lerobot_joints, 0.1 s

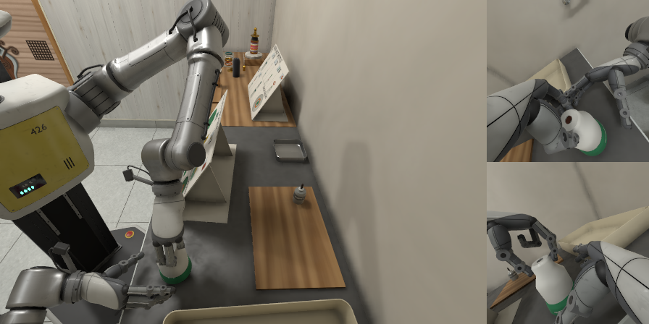R joints 2 16 -13 130 -144 51 -124, 492 0 60, 22 89 -39, 97 -17 14, 104, tips 8 -14 132, 27 142 119, 7 130 132, -12 120 130. L joints 119 55 -118 116 -98 24 -135, 516 45 113, 0 0 -100, -67 75 0, 39, tips 14 -23 134, 26 -79 135, 6 -78 135, -11 -46 60. Torso joints 626. Camera 803 -127 668, -36 65 -67, 85 52 4
{"right_j1.pos": 2.5, "right_j2.pos": 16.0, "right_j3.pos": -13.3, "right_j4.pos": 129.5, "right_j5.pos": -144.0, "right_j6.pos": 50.8, "right_j7.pos": -124.2, "right_grip.pos": 100, "right_thumb_x.pos": 8.3, "right_thumb_y.pos": -13.7, "right_thumb_z.pos": 131.7, "right_index_x.pos": 27.4, "right_index_y.pos": 141.6, "right_index_z.pos": 118.6, "right_middle_x.pos": 6.7, "right_middle_y.pos": 129.9, "right_middle_z.pos": 132.5, "right_ring_x.pos": -12.3, "right_ring_y.pos": 120.1, "right_ring_z.pos": 129.9, "left_j1.pos": 118.5, "left_j2.pos": 54.6, "left_j3.pos": -117.8, "left_j4.pos": 116.5, "left_j5.pos": -97.7, "left_j6.pos": 23.6, "left_j7.pos": -135.4, "left_grip.pos": 38, "left_thumb_x.pos": 14.1, "left_thumb_y.pos": -23.2, "left_thumb_z.pos": 133.7, "left_index_x.pos": 25.9, "left_index_y.pos": -79.2, "left_index_z.pos": 135.5, "left_middle_x.pos": 6.3, "left_middle_y.pos": -77.6, "left_middle_z.pos": 134.9, "left_ring_x.pos": -10.8, "left_ring_y.pos": -46.4, "left_ring_z.pos": 60.1, "t1.pos": 625.9}

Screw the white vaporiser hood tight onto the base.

{"right_j1.pos": 2.3, "right_j2.pos": 18.6, "right_j3.pos": -10.1, "right_j4.pos": 131.8, "right_j5.pos": -140.1, "right_j6.pos": 52.5, "right_j7.pos": -123.9, "right_grip.pos": 100, "right_thumb_x.pos": 7.8, "right_thumb_y.pos": -14.4, "right_thumb_z.pos": 131.4, "right_index_x.pos": 27.1, "right_index_y.pos": 141.0, "right_index_z.pos": 118.9, "right_middle_x.pos": 6.6, "right_middle_y.pos": 130.1, "right_middle_z.pos": 132.4, "right_ring_x.pos": -12.3, "right_ring_y.pos": 120.0, "right_ring_z.pos": 129.9, "left_j1.pos": 119.8, "left_j2.pos": 56.4, "left_j3.pos": -118.5, "left_j4.pos": 114.4, "left_j5.pos": -95.1, "left_j6.pos": 25.9, "left_j7.pos": -134.2, "left_grip.pos": 24, "left_thumb_x.pos": 11.1, "left_thumb_y.pos": -53.5, "left_thumb_z.pos": 124.7, "left_index_x.pos": 23.4, "left_index_y.pos": -61.3, "left_index_z.pos": 131.3, "left_middle_x.pos": 6.3, "left_middle_y.pos": -62.2, "left_middle_z.pos": 129.4, "left_ring_x.pos": -10.8, "left_ring_y.pos": -46.0, "left_ring_z.pos": 60.2, "t1.pos": 626.7}
